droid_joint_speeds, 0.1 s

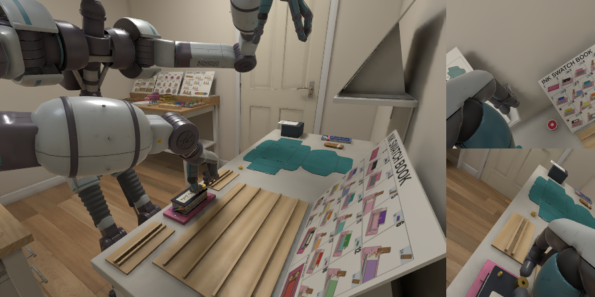R joints 93 44 -95 116 82 -45 -21, 527 9 48, -1 0 -100, 0 100 0, 8, tips 25 38 133, 27 77 135, 9 56 86. L joints 102 53 -46 118 68 -105 51, 660 240 496, 0 0 -100, -100 0 0, 119, tips 22 14 152, 30 -130 154, 6 -130 154. Torso joints 483. Base. Camera 906 -455 412, -51 78 -36, 84 54 -2

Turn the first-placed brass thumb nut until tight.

[0.00, 0.00, 0.00, 0.00, 0.00, 0.00, 0.00, 0.96, -0.049, 0.021, 0.001, 0.042, -0.022, 0.003, 0.000, 0.000, 0.000, 0.00, 0.00, 0.00, 0.00, 0.00, 0.00, 0.00, 0.00, 0.000, 0.000, 0.000, 0.000, 0.000, 0.000, 0.000, 0.000, 0.000, 0.000, 0.000, 0.000, 0.00]
